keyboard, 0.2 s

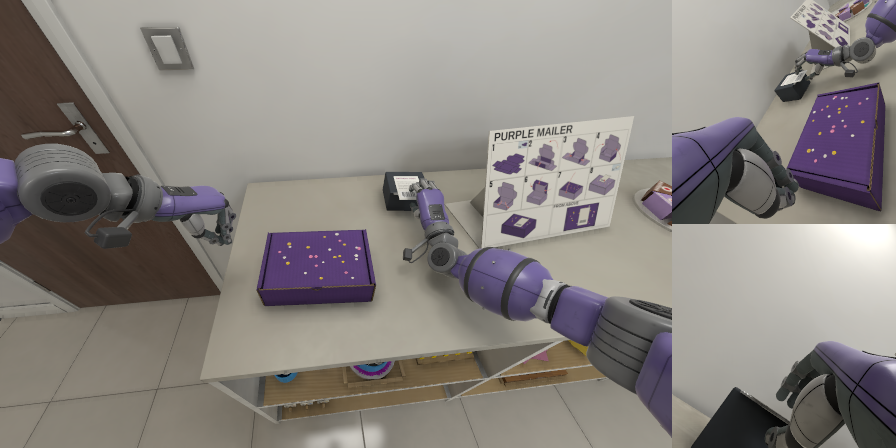R 221 444 536, -5 48 87, -4 -88 48, 31, tips 15 24 125, 21 70 125, 4 70 125, -13 70 122. L -213 350 303, 6 100 6, -67 8 -73, 0, tips 13 -40 124, 22 -49 125, 4 -50 125, -13 -51 122. Base. Head 0 46. Camera 522, 0 72 70, 100 0 0

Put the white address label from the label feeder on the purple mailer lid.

R> x8 thumb 0 6 0 index 0 -4 0 middle 0 -5 0 ring 0 -5 0
